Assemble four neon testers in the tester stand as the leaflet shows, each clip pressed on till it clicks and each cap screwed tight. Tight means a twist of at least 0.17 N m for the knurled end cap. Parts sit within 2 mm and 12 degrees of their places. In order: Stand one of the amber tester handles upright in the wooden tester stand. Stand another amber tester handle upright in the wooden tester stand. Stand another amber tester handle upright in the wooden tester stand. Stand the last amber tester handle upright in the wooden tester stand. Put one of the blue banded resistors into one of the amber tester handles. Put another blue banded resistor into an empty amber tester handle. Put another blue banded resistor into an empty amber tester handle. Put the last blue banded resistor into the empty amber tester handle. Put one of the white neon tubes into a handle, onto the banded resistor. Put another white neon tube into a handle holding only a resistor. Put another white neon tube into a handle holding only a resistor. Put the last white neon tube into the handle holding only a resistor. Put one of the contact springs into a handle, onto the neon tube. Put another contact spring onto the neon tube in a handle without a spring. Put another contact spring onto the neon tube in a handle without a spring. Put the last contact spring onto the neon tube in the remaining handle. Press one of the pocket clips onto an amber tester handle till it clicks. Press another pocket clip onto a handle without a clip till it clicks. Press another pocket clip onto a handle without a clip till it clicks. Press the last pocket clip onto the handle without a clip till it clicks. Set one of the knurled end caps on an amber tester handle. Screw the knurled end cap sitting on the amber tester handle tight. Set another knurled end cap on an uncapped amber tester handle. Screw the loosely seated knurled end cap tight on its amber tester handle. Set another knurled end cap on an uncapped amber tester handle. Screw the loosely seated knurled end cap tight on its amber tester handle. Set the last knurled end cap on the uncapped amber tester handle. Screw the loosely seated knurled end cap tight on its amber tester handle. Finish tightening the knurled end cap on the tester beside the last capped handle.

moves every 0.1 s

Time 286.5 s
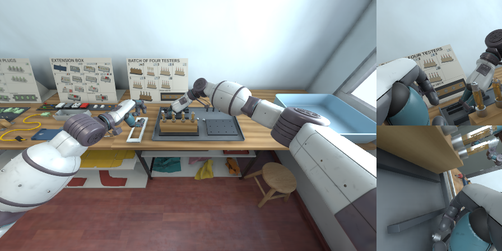C545 R476631407460582542420491440009t524537633i527579635m508554593e589574319 L447603365540580545493551414010t524464633i526420635m509446593e356612233 E500545

R500500500
hold
hold
hold
hold
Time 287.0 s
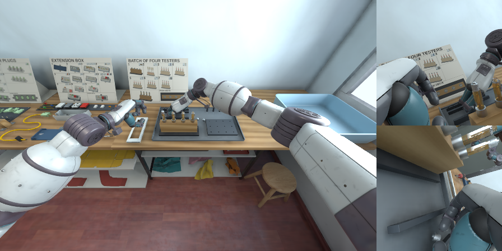C545 R476631407460582542420491440009t524538633i527579635m508554593e589574319 L447603365540580545493551414010t524464633i526420635m509446593e356612233 E500545

hold
hold
hold
hold
hold
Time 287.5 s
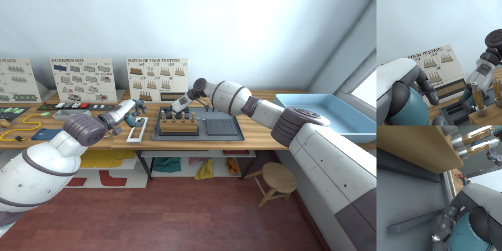C545 R476631407460582542420491440009t524537633i527579635m508554593e589574319 L447603365540580545493551414010t524464633i526420635m509446593e356612233 E500545

hold
hold
hold
hold
hold
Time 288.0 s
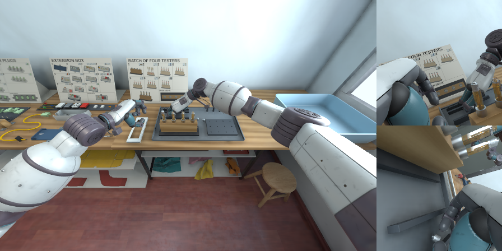C545 R476631407460582542420491440009t524538633i527579635m508554593e589574319 L447603365540580545493551414010t524464633i526420635m509446593e356612233 E500545

hold
hold
hold
hold
hold
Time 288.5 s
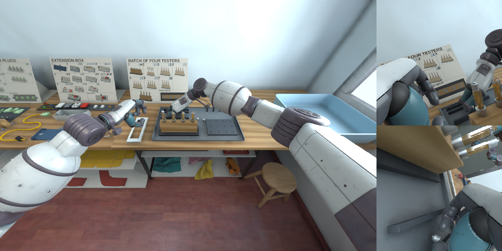C545 R476631407460582542420491440009t524538633i527579635m508554593e589574319 L447603365540580545493551414010t524464633i526420635m509446593e356612233 E500545

hold
hold
hold
hold
hold
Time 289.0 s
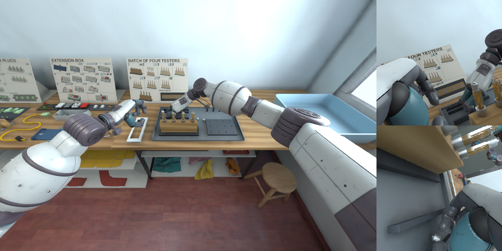C545 R476631407460582542420491440009t524538633i527579635m508554593e589574319 L447603365540580545493551414010t524464633i526420635m509446593e356612233 E500545

hold
hold
R500500500499502499500
R500500500497505497500
R500499500496509495500
R499499500495511494500
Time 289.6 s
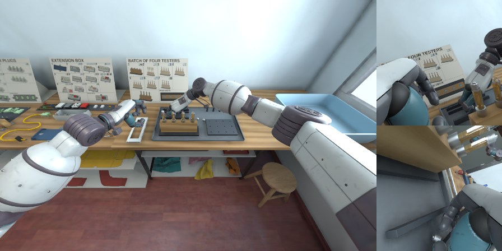C545 R476631407466584541416493446009t524537633i527579635m508554593e589572320 L447603365540580545493551414010t524464633i526420635m509446593e356612233 E500545

R499499500494513493500
R499499500494514493500
R499498501495513494500
R499500500496510495500e498481505
R500501500497506496500
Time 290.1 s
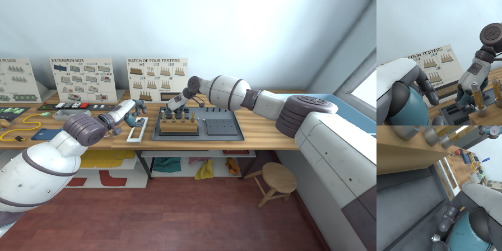C545 R477632407484591539406498466009t524537633i527579635m508554593e589563322 L447603365540580545493551414010t524464633i526420635m509446593e356612233 E500545

R500501500498503498500
hold
R500502500
hold
hold
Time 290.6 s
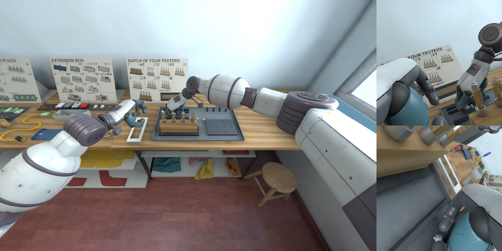C545 R477632407487592537405499468009t524537633i527579635m508554593e588562323 L447603365540580545493551414010t524464633i526420635m509446593e356612233 E500545

R500500500
hold
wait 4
Rt500504500i500497500
R500501500t500506500i500496500
Ri500496500
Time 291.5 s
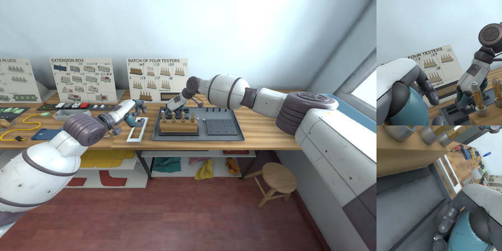C545 R477632407487592537405499468003t524542633i527576635m508554593e588562323 L447603365540580545493551414010t524464633i526420635m509446593e356612233 E500545

Ri501496500
Rt500502500i501496500
Rt500502500i501496500
Rt500499500i500498500
Rt500501499i500498499m500500499
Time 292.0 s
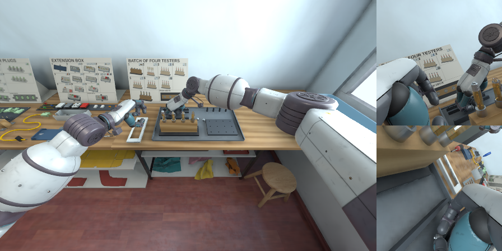C545 R477632407487592537405499468000t525543634i527572636m508554593e588562323 L447603365540580545493551414010t524464633i526420635m509446593e356612233 E500545

Rt500503498i500497498m500500496
Rt500506497i500495497
Ri501495497m500500496
Rt500506497i501494497m500500496
Rm500500496
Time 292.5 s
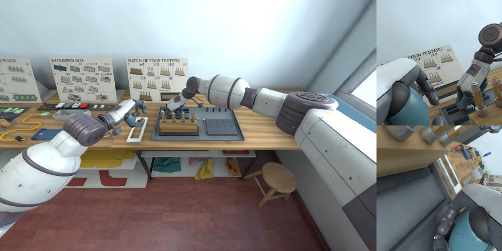C545 R477633407487592537405499468000t524543633i527572635m508555587e588562323 L447603365540580545493551414010t524464633i526420635m509446593e356612233 E500545

Rm500500496
Rm500500496
hold
Rm501500496
R500499500
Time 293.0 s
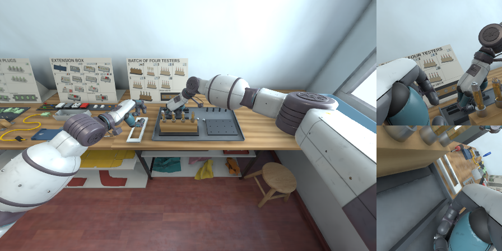C545 R477633407487592537405499468000t524543633i527572635m509555581e588562323 L447603365540580545493551414010t524464633i526420635m509446593e356612233 E500545

R500497500
R501495500m500501498
R500493500
R500492500
R499492499
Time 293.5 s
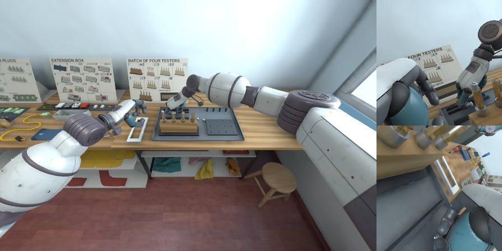C545 R477630407487592537405499468000t524543633i527572635m509556578e589561323 L447603365540580545493551414010t524464633i526420635m509446593e356612233 E500545

R500494500
R500495500
hold
hold
hold
R503494501
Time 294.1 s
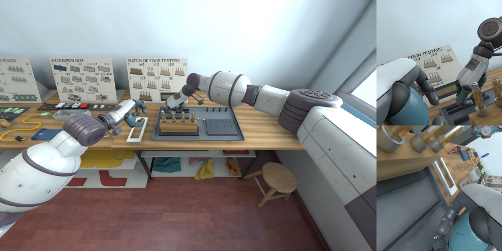C545 R477628407487592537405499468000t524543633i527572635m509556578e589560323 L447603365540580545493551414010t524464633i526420635m509446593e356612233 E500545

R506489501499500500500
R510488501496502499500
R513494501491503497500
R519496501485505496500
R525497501481506495500e490490505
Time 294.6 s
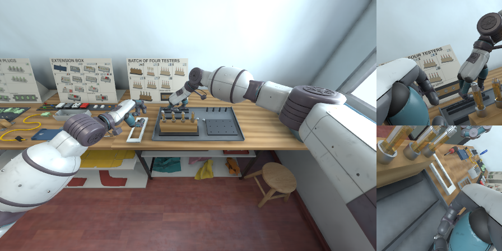C545 R483624407491596527404499472000t524543633i527572635m509556578e589557323 L447603365540580545493551414010t524464633i526420635m509446593e356612233 E500545

R529498501479508495500e490489505
R529500502478508495500
R528504502478509496500
R525506503478510497500
R524508504478511497500
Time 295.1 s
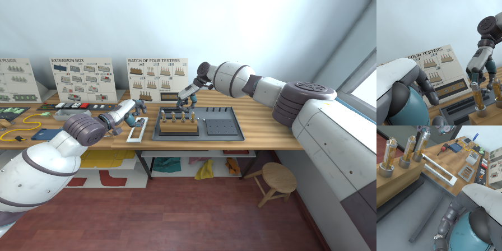C545 R497625406499600491401498487000t524543633i527572635m509556578e582556325 L447603365540580545493551414010t524464633i526420635m509446593e356612233 E500545

R523508504479511498500
R520507503482510498500
R515507503485508498500
R510508502490504498500
R507510500495502498500
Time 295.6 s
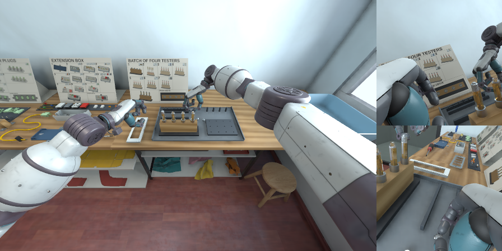C545 R506627406498593464400498502000t524543633i527572635m509556578e570560327 L447603365539580545493551414010t524464633i526420635m509446593e356612233 E500545

R504510500
R503510500
hold
R500503500
hold
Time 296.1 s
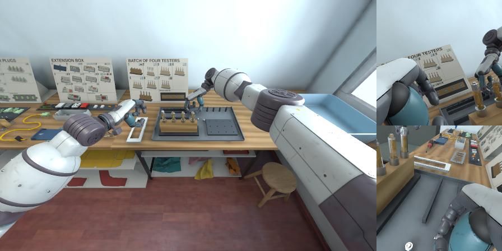C545 R507631406499592462400500503000t524543633i527572635m509556578e568562327 L447603365540580545493551414010t524464633i526420635m509446593e356612233 E500545

hold
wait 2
R500502500
R500503500
R500504500
R500503500
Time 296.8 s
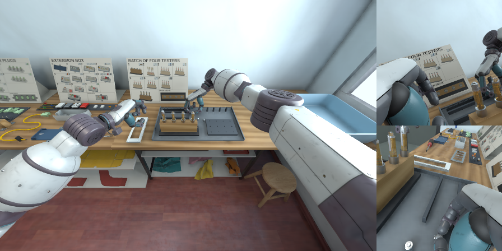C545 R507632406499592462400500503000t524543633i527572635m509556578e568562327 L447603365540580545493551414010t524464633i526420635m509446593e356612233 E500545

R500503500
R499502500
hold
hold
R500500500
hold
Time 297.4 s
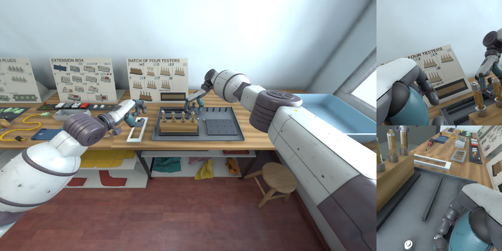C545 R507633406499592462400500503000t524543633i527572635m509556578e567563327 L447603365540580545493551414010t524464633i526420635m509446593e356612233 E500545

Rt500505498i501495498
Rt500502499i500498499
Rt500499500i500501500
hold
Rt500498500i500502500
